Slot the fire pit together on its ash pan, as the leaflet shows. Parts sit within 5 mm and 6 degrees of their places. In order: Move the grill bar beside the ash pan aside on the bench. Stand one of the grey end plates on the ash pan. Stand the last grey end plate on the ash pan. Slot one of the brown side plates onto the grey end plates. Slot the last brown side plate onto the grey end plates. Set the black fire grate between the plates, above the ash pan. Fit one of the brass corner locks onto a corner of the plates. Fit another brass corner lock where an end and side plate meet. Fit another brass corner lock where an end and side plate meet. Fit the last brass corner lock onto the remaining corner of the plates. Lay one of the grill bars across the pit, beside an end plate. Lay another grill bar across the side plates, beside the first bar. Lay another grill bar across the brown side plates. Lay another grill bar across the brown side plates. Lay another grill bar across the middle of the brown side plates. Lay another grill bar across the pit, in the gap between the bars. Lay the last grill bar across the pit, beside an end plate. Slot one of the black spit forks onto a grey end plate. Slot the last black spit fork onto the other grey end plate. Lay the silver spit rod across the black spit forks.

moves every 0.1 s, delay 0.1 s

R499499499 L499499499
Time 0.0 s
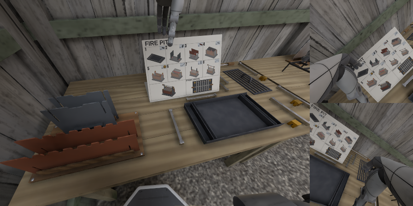C546 R632543326500600500494500600104t509490633i525612635m507613635r489613631e657554243 L516532358500600500506500400103t509510633i525388635m506387635r489387631e432491313

B499498500
B497492502
B494484504
B491476505
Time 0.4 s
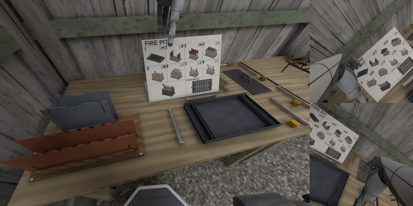C546 R632543326500600500494500600104t509490633i525612635m507613635r489613631e657554242 L517532358500600500506500400103t509510633i525388635m506387635r489387631e433491313

B488468506
B485460507
B483454509
B481449510
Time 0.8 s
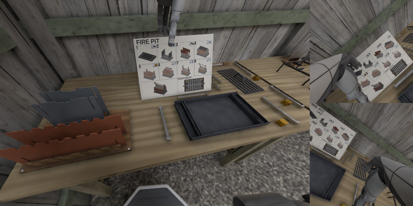C546 R632543326500600500494500600104t509490633i525612635m507613635r489613631e655554243 L517532357500600500506500400103t509510633i525388635m506387635r489387631e431491313

B480445511
B479441512
B477438513
B476436513
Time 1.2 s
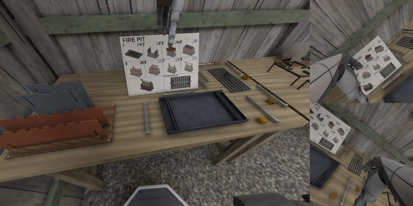C546 R632543326500600500494500600104t509490633i525612635m507613635r489613631e654554243 L517532358500600500506500400103t509510633i525388635m506387635r489387631e430491314

B476435513
L499499498 B477436512
B477437512
B478440512
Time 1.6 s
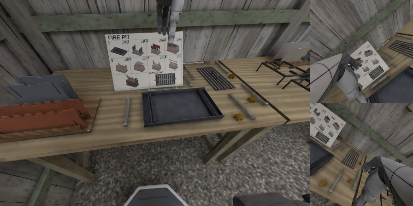C546 R632543326500600500494500600104t509490633i525612635m507613635r489613631e654554243 L516532358500600500506500400103t509510633i525388635m506387635r489387631e429491314

B479443512
B481448510
B483454509
B485460508
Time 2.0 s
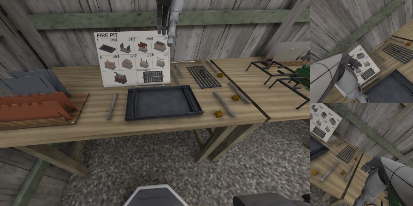C546 R632543326500600500494500600104t509490633i525612635m507613635r489613631e654554243 L516532358500600500506500400103t509510633i525388635m506387635r489387631e430491314

B487466507
B490473505
B493482504
B496490502
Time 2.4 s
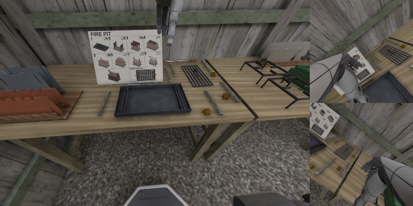C546 R632543326500600500494500600104t509490633i525612635m507613635r489613631e655554243 L516532358500600500506500400103t509510633i525388635m506387635r489387631e430491313

hold
hold
hold
hold
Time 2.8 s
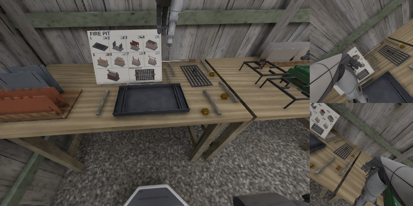C546 R632543326500600500494500600104t509490633i525612635m507613635r489613631e658553243 L516532358500600500506500400103t509510633i525388635m506387635r489387631e432491313

hold
hold
L500501497499500498500
L503503494497500495500
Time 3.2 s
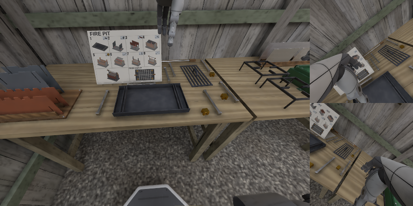C546 R632543326500600500494500600104t509490633i525612635m507613635r489613631e657554243 L516532357500600500506500400103t509510633i525388635m506387635r489387631e432491313

L508505490494499491500e498506504
L514507486491498487500e497508505
L518507482487498483500e495511507
L521506477484497479500e493515509
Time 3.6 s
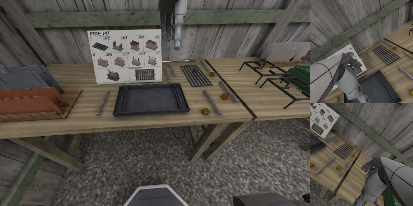C546 R632543326500600500494500600104t509490633i525612635m507613635r489613631e657554243 L522535353515598489507488401103t509510633i525388635m506387635r489387631e431494314

L523502473480495476500e491518510
L525497470476492473500e490521511
L526490469471490471500e488523511
L525481469466488469500e486525511
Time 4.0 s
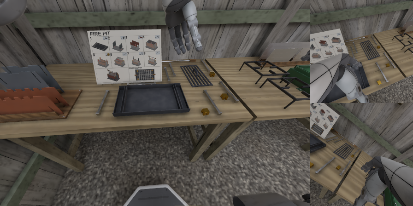C546 R632543326500600500494500600104t509490633i525612635m507613635r489613631e657554243 L534535340550579464506456410103t509510633i525388635m506387635r489387631e427500317

L522471472461485469500e485529511
L516461478455482469500e484532511
L509453488449481469500e482534510
L501447501443480470500e480536508
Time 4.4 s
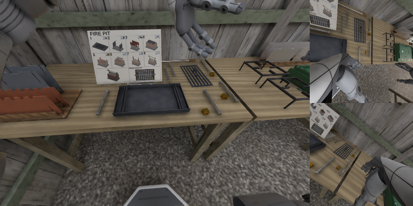C546 R632543326500600500494500600104t509490633i525612635m507613635r489613631e657554243 L545519329584521450493413452103t509510633i525388635m506387635r489387631e421511321

L492446515438480472500e480539507
L482448531433480474500e480541506
L473456547428482476500e480541504
L469468561424483477500e481540502
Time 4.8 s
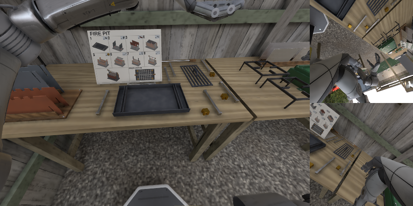C546 R632543326500600500494500600104t509490633i525612635m507613635r489613631e657554243 L541494340589456492460414533103t509510633i525388635m506387635r489387631e412525324

L474482570423482479500
L487496568429481483500
L499507558439480488500
L506517548446479491500
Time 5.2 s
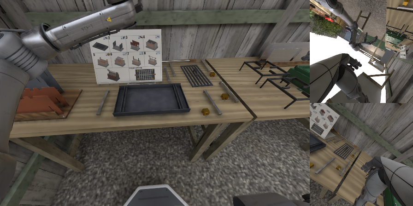C546 R632543326500600500494500600104t509490633i525612635m507613635r489613631e658554242 L533489371569465563431493572103t509510633i525388635m506387635r489387631e408536325

L505525541449478492500
L499532537451477492500
L489538535452476491500
L476543535452473489500
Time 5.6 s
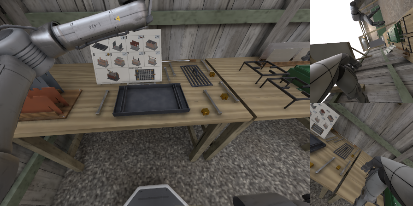C546 R632543326500600500494500600104t509490633i525612635m507613635r489613631e657554243 L533503391543519588416543532103t509510633i525388635m506387635r489387631e413535327

L464546533453471488500
L457547528456469487500
L454547521459468488500
L454547512462469489500
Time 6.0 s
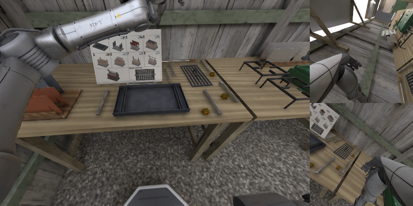C546 R632543326500600500494500600104t509490633i525612635m507613635r489613631e657554242 L518525404517569570427556462103t509510633i525388635m506387635r489387631e414537327

L457544504465470490500
L460541498469471492500e500508501
L463537493472473495500e503506502
L467531489475475497500e502505501
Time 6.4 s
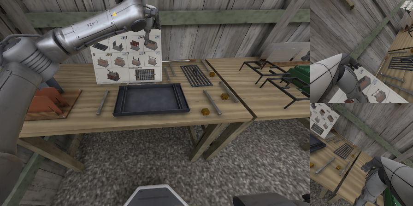C546 R632543326500600500494500600104t509490633i525612635m507613635r489613631e657554242 L500545404506594533461533414103t509510633i525388635m506387635r489387631e413540327

L471526487479478498500e502503501
L475522487482480499500e502504501
L478517488485483500500e502504501
L482513489488487501500
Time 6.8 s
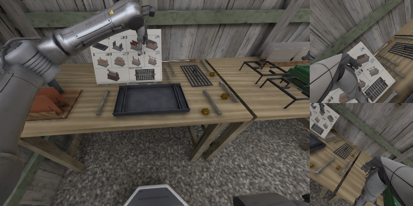C546 R632543326500600500494500600104t509490633i525612635m507613635r489613631e657554242 L488557398504600505491505401103t509510633i525388635m506387635r489387631e413542327

L486510490491490501500
L490506492494493501500
L494503495497496501500
hold
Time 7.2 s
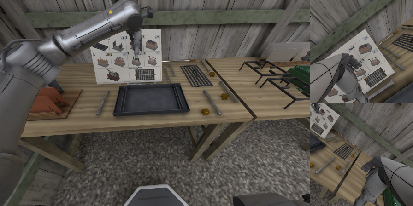C546 R632543326500600500494500600104t509490633i525612635m507613635r489613631e657554242 L483561395503600494504494400103t509510633i525388635m506387635r489387631e412543327

hold
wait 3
L498498498
hold
L498498498
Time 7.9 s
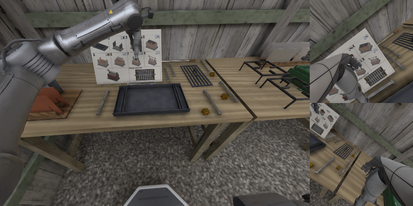C546 R632543326500600500494500600104t509490633i525612635m507613635r489613631e657554242 L483561394503600494505493400103t509510633i525388635m506387635r489387631e412543327

hold
hold
L499509499t500498500i500502500m500502500r500502500
L499518499t501495501i500505501m500505500r500505500
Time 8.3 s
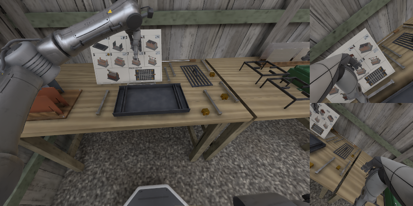C546 R632543326500600500494500600104t509490633i525612635m507613635r489613631e657554242 L483561394503600494505494400103t509510633i525388635m506387635r489387631e412543327

L499523499t501492500i500508500m500508500r500508500
L499523499t501491500i500509500m500510500r500510500
L499524498499500499500t502490500i500510500m500511500r500510500
L499524498t502490500i500510500m500511500r500511500
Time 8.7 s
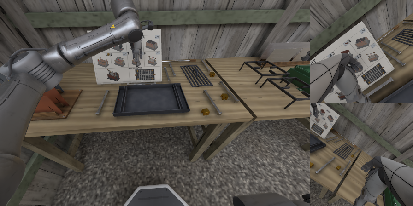C546 R632543326500600500494500600104t509490633i525612635m507613635r489613631e657554242 L483571394503600493505493400085t510500634i525398635m506398635r489397631e411549327

L499525498t502490500i500510500m500511500r500511500
L499524499t502489500i500510500m500511500r500511500
L499521499t502489500i500510500m500511500r500510500
L499516499t502489500i500511500m500510500r500510500
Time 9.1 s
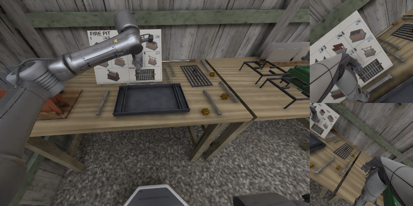C546 R632543326500600500494500600104t509490633i525612635m507613635r489613631e657554242 L483582394503600493504492400059t512487634i525412636m506412635r489411631e409556327

L499513499t502490500i500511500m500510500r500511500
L500511498t501491501i500511500m500510500r500511500
L500511498t501493501i500505500m500505500r500505500
L499512499t500498500i500503500m500504500r500503500
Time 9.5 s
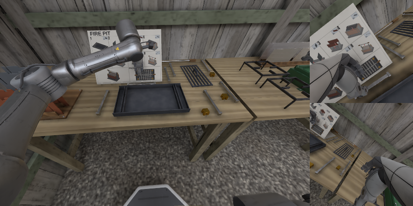C546 R632543326500600500494500600104t509490633i525612635m507613635r489613631e657554242 L483588394503600493504492400033t514475634i525425636m506425635r489425631e409560326

L499512499i500502500m500501500
L499511499t500495498i500504499m500502499
L499511499t500499500i500501500m500501500
L499511499t500498500i500501500
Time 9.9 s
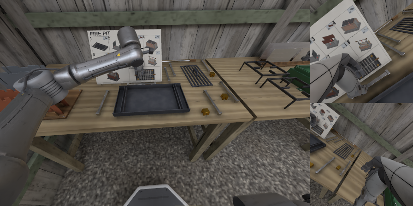C546 R632543326500600500494500600104t509490633i525612635m507613635r489613631e657554242 L483593394503600493504492400026t515471633i525429635m506427635r489426631e408563326

L499511499t500495499i500503499m500502500
L499511499t500500501i500499500m500499500
L499507499m500499500
Lt499503501
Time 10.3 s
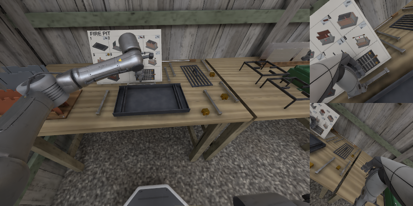C546 R632543326500600500494500600104t509490633i525612635m507613635r489613631e657554242 L483598394503600493504492400024t515469634i525429635m506428635r489426631e408566325

hold
hold
L498509498t501495500i500503500m500503500r500504500e500502500
L498520498501499500500t501494500i500505500m500505500r500505500
L498523499t501494500i500505500m500505500r500505500
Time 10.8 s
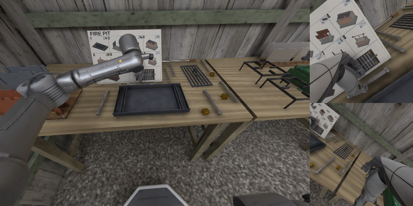C546 R632543326500600500494500600104t509490633i525612635m507613635r489613631e657554242 L483600394503600493504492400026t515470635i525428635m506428635r489427631e408567325

L499520499500500500500t501495500i500505500m500505500r500505500
L499513499t501495500i500505500m500505500r500505500
Lt501495500i500505500m500504500r500505500
Lt500500499i500505500m500505500r500505500
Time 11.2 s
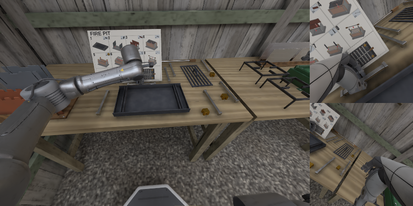C546 R632543326500600500494500600104t509490633i525612635m507613635r489613631e657554243 L483608394503600494505493400012t516463635i525435635m506435635r489434631e407571324

Li500506500m501500500r500505500
Lt501492498i500503499m500501499r500505500
Lt502481495i499506497m500502499
Lt503472490i498510495m499506497r500504498
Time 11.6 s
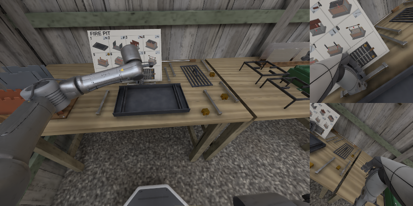C546 R632543326500600500494500600104t509490633i525612635m507613635r489613631e657554243 L483608394503600494505494400010t516464634i525439636m507437635r489439632e407571324

Lt503472489i498513495m500506497r500506498
Lt503474490m500507497
Lt503474489r500505498
Lt503474489r500505498
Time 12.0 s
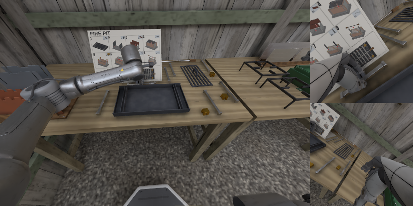C546 R632543326500600500494500600104t509490633i525612635m507613635r489613631e657554243 L483608394503600493505493400006t517461634i525438635m507438635r489440632e407571324

Lt503474489
L499499498t503474489
L499490498t503474489
L499479497t503474490i497514494
L495470496t503475490
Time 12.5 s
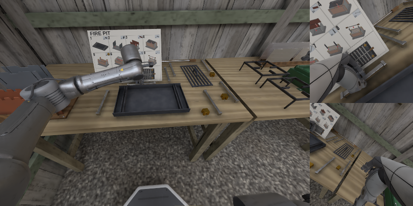C546 R632543326500600500494500600104t509490633i525612635m507613635r489613631e657554242 L483607394503600493505493400006t517460634i525437636m507438635r489440632e407571324

L487469494t503475490
L471478493500501500500t502475490
L455489493500501499500t502475490e465495483
L447496493501502499500t502475490r500505498e457497476
